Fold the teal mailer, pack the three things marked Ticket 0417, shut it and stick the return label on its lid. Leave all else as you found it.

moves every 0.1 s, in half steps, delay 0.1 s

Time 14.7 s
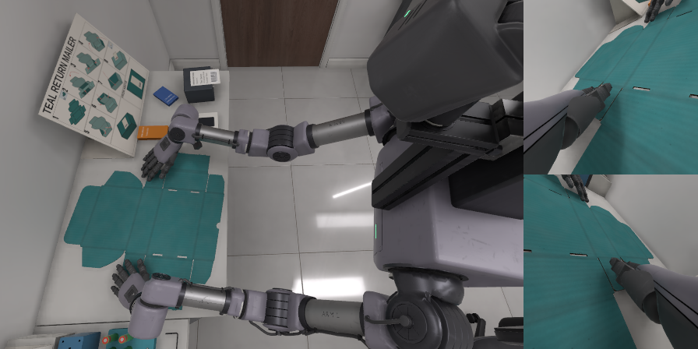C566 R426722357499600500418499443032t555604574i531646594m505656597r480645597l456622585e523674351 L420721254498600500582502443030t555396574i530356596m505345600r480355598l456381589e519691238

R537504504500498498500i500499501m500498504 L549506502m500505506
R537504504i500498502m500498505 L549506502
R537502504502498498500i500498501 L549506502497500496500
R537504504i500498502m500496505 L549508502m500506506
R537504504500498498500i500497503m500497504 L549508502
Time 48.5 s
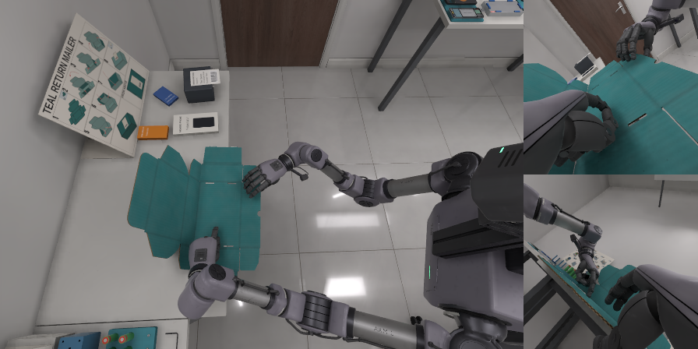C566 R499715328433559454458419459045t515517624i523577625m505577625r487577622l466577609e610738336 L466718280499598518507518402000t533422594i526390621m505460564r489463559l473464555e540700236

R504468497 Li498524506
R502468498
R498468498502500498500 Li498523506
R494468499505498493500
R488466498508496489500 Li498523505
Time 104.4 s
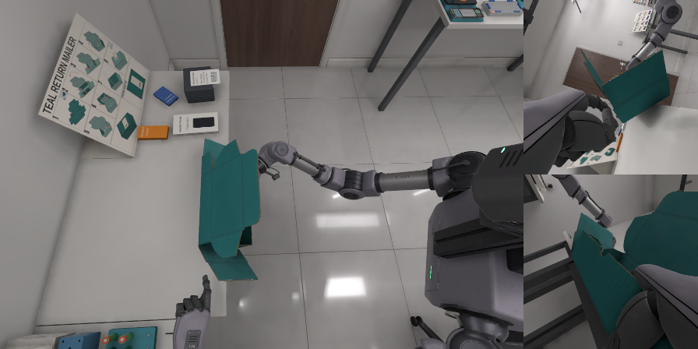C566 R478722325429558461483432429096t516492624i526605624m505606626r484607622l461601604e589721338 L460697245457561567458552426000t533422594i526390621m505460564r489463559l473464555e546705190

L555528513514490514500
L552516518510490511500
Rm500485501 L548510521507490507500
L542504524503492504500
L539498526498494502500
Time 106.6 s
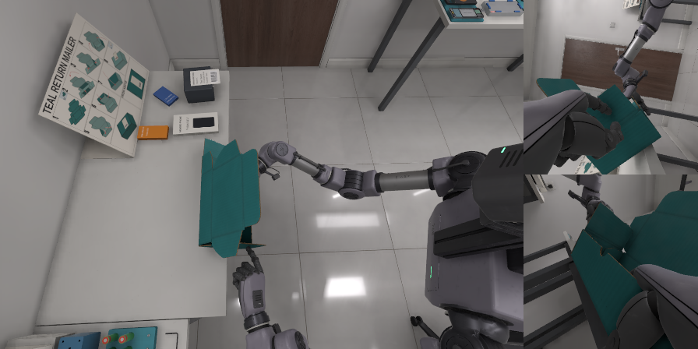C566 R478722325429558461483432429096t516492624i526605624m505606625r484607622l461601604e589721338 L488701264440558555467545417028t527465624i526392623m505450605r489462561l473464556e566728191

Lt491534496m500458509l500499503
Lm500482500
hold
hold
hold
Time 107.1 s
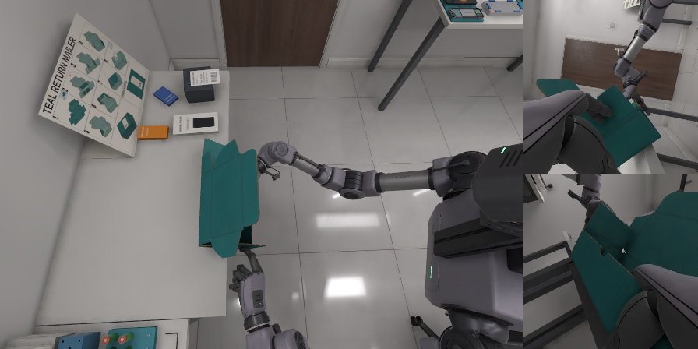C566 R478722325429558461483432429096t516492624i526605624m505606626r484607622l461601604e589721338 L488701264440558555467545417096t516512623i526395625m505394625r489460566l473463559e566728191

Rm500485502
hold
Li500499500
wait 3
Rm500485501
Li500498499
hold
hold
Li500497499
Li500497499
Lm500499500
hold
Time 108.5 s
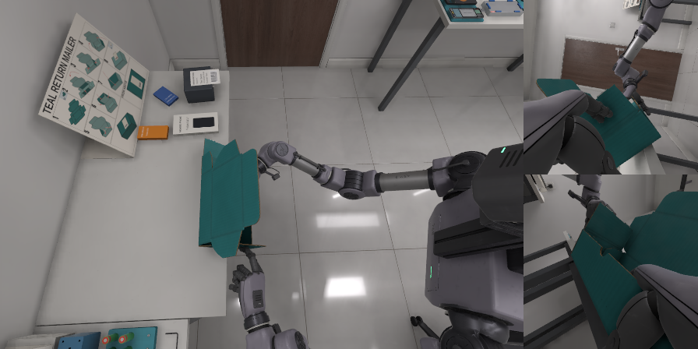C566 R478722325429559461483432429096t516492624i526605624m505606625r484607622l461601604e589721338 L488701264440558555467545417096t516512623i526398625m505394625r489460566l473463559e566728191

Li500498499
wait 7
Rm500485502
hold
hold
hold
hold
L495494507t499497501i500501500m500502500
L496492513502502502500t499494502i500504500m500506500
L497490517504504501500t500491501i499506499m500509500
L499492516504504499500t500490501i500505499m500510500
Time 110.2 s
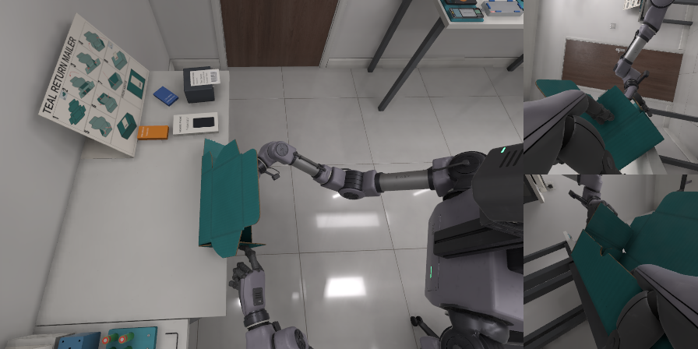C566 R478722325429559461483432428096t516492624i526605624m505606625r484607622l461601604e589721338 L488700267441557557466546418089t515506625i525404627m505401625r489460566l473463559e566729194

L497492517504502499500t500490500i500504498m500510500
Rm500485503 L497492517504502501500t500490500i500505499m500510500
L497492517502502502500t500490500i499507500m500510500
L499492516502504500500t500490500i499508500m500510500
L497492517502504500500t500492500i500505500m500505500
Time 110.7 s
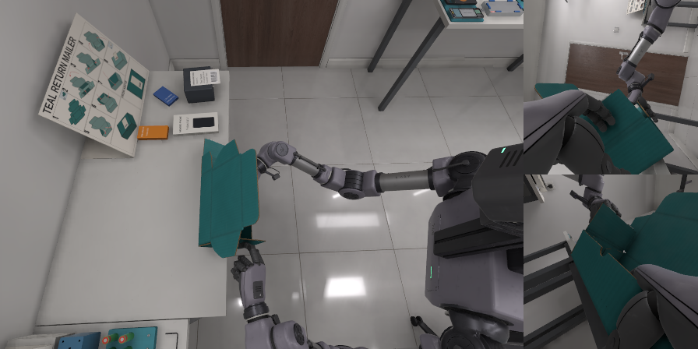C566 R478722325429559461483432429096t516492624i526605624m505606626r484607622l461601604e589721338 L489698272443555560463549421059t515490625i524416626m505417625r489460566l473463559e565730199

L497494517502502500500t500498500i500504500m500504500
L495494519t500498500i500502500
Rm500485502 L495496519t500495499i500503500m500505499r500500499
L493498519t501485498i500506499m500508498r500500497l500500498
L491500520498498500500t500500499i500497500m500499500r500500501l500500501
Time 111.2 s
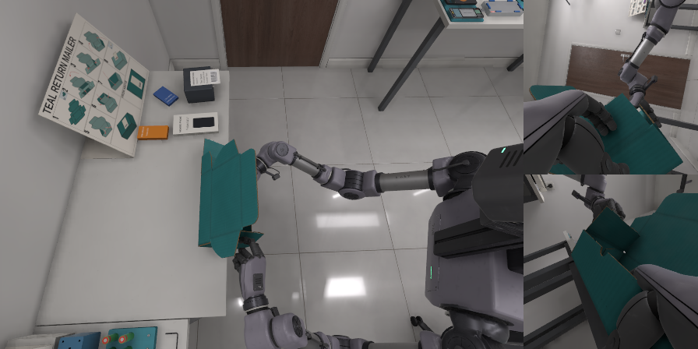C566 R478722325429559461483432428096t516492624i526605624m505606626r484607622l461601604e589721338 L489697277443555562463550422041t515481624i523426625m505425624r489460565l473463559e564730206

Rm500486501 L489502520t500505501i501494501r500500501l500500501
L489502520498496500500t499508501i501491501
L489504520498496500500i501490501
L489506518496496501500
L486508514496496501500i501494500
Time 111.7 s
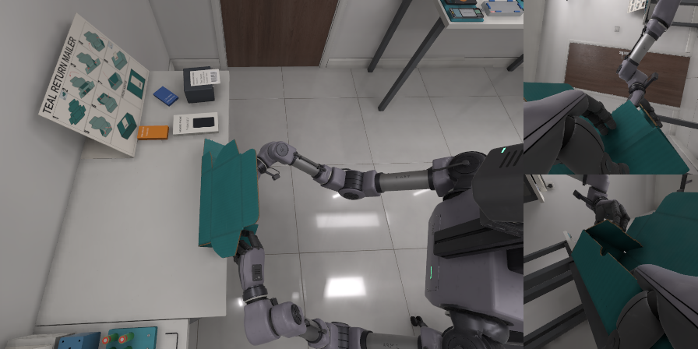C566 R478722325429559461483432429096t516492624i526605624m505607625r484607622l461601604e589721338 L488699282442556559464548420051t515486625i524419625m505421625r489460566l473463560e564731215

L484510513496496501500
L482510513494496501500i500501500
L483510511494496499500i500504500
Li500504500m500498501
L492502501498498500500i500503500
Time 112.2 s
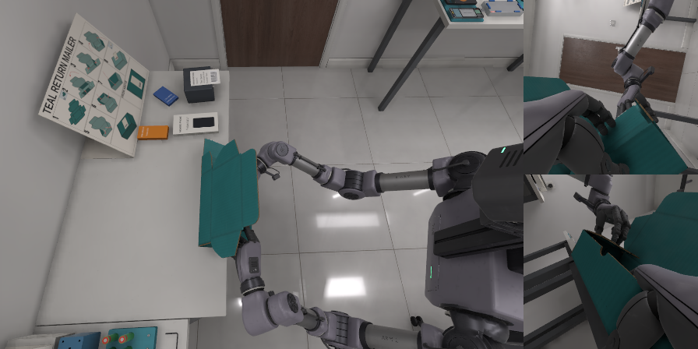C566 R478722325429559461483432428096t516492624i526605624m505607625r484607622l461601604e589722338 L485701285441558556467545417051t515486625i524419625m505421625r489460566l473463560e564731222

L494500499
Rm500485502
hold
L493500497496496501500t500496500i500503500m500503500
L491502497492492499500t500495500i500505500m500505500
